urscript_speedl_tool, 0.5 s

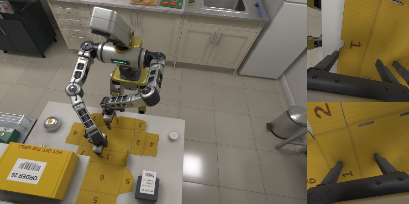R -280 1103 378, 0 100 0, 14 0 99, 88. L -243 1070 561, 0 100 -3, -15 -3 -99, 102. Base. Camera 1118, 3 83 56, 100 -4 0

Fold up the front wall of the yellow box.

speedl(in_tool([0.001, -0.009, 0.000, 0.00, 0.00, 0.00]), a=5) # right
rq_move(46) # right
speedl(in_tool([-0.002, -0.053, 0.046, -0.29, 0.01, -0.01]), a=5) # left
rq_move(24) # left
set_base([0.000, 0.000, 0.000])
